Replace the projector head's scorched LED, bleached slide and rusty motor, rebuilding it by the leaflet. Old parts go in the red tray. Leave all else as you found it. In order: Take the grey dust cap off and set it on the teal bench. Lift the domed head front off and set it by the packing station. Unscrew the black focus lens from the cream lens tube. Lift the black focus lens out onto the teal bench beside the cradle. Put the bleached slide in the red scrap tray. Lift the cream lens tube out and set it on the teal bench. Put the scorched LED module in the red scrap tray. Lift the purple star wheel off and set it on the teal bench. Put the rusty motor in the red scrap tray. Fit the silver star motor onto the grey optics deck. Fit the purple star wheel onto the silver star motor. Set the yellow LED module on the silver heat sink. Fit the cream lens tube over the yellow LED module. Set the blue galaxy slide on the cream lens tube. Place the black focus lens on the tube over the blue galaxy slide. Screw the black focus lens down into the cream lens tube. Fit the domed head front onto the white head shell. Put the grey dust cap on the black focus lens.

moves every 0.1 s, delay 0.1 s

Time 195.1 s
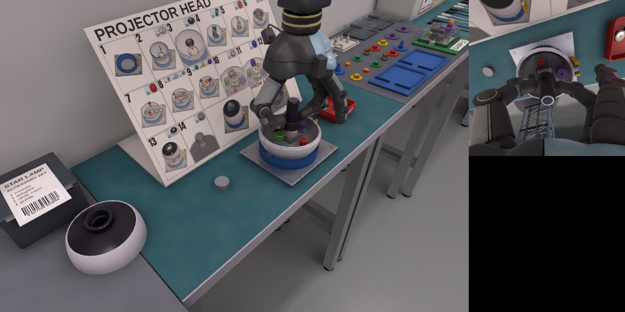C541 R523589377500600500596500527031t500471657i530597676m500525660r470595676e566436308

R500501499500552500500t500502499m500497499
R499500499500552500500t500499500m500500501e475495494
R499500499500549499500m500501500
R500500500500541500500t500499500m500501500
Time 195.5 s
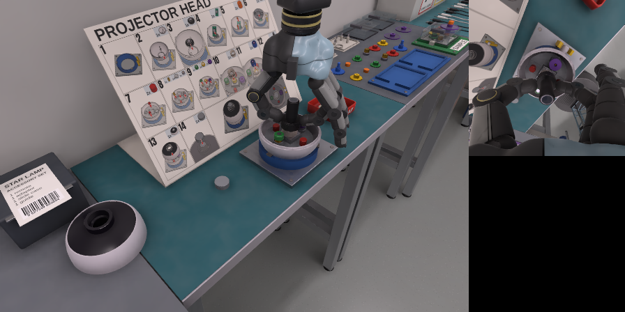C541 R523589377500600500589500455032t500470658i530597676m500526660r470595676e556434306

R499501500500528500500t500499500e488498497
R500500499500514500500t500498500i500502499m500502500r500502499
R501500500500500499500t500496500m500504500
R500499500500485499500m500503500
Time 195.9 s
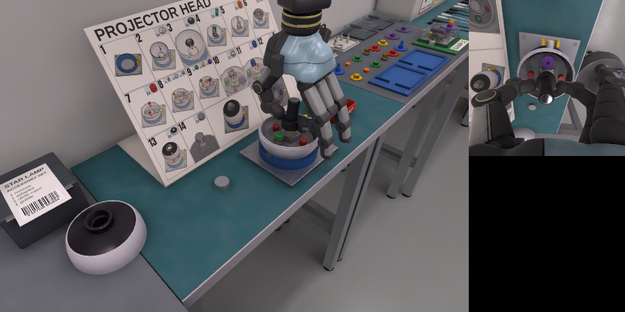C541 R523589377500600500575500433035t500469658i530598675m500527660r470595675e553434305

R500499500500471500500e514501503
R501499500500459500500t500499500i500513492r500513494
R501499501500451500500t500501500i500516490r500516491e525504505
R500499500500448500500i500520487m500501500r500520488
